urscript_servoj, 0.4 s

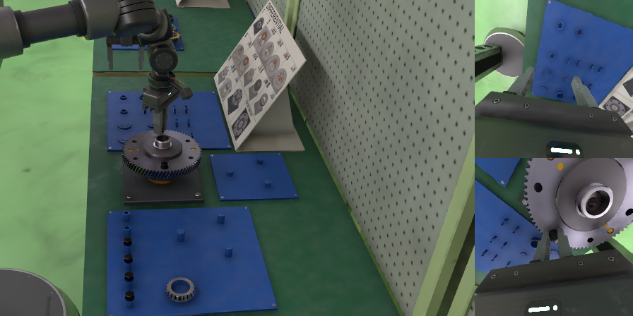R joints 100 -13 -125 78 -55 17 -143, 514 39 105, 0 -1 -100, -56 -83 0, 16. L joints 103 46 -113 124 -74 0 79, 431 301 160, 0 0 -100, 100 4 0, 75. Torso joints 782. Base. Camera 396 -1419 987, 19 81 -55, 98 -17 9
servoj([1.7486, -0.2184, -2.1854, 1.3603, -0.9640, 0.2983, -2.5039]) # right
rq_move(218) # right
servoj([1.7973, 0.7952, -1.9701, 2.1702, -1.2877, 0.0017, 1.3864]) # left
rq_move(82) # left
set_torso([0.782])
set_base([0.000, 0.000, 0.0000])

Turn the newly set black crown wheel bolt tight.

servoj([1.6685, -0.1777, -2.0361, 1.3243, -1.1237, 0.2036, -1.8153]) # right
rq_move(234) # right
servoj([1.7976, 0.7961, -1.9701, 2.1717, -1.2878, 0.0012, 1.3869]) # left
